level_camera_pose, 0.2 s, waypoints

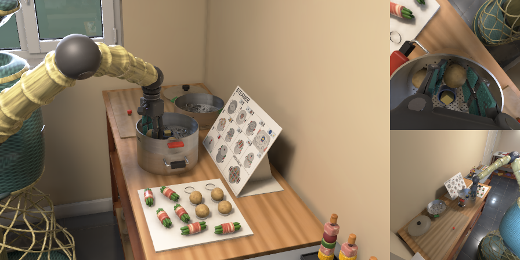R -144 778 1488, 0 100 0, -71 0 70, 45. Base. Camera 927, 1 45 89, 100 -3 0
R464695622500600500429500570045 B500500500

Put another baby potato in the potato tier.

R464695622500600501429500570044
